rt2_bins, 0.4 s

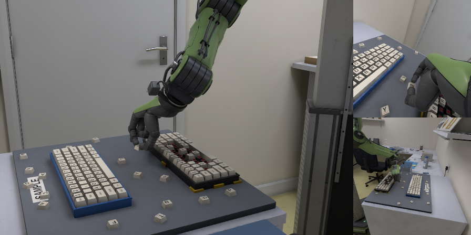R 210 -520 53, 15 -20 -97, -67 -74 5, 4, tips 18 32 107, 18 58 109, 7 43 69, -10 41 61. Base. Camera 985 -233 364, -93 -24 -28, -25 97 1

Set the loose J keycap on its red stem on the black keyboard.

0 85 170 125 128 127 85 253 128 128 128 128 128 128 128 128 128 128 128 128 128 128 128
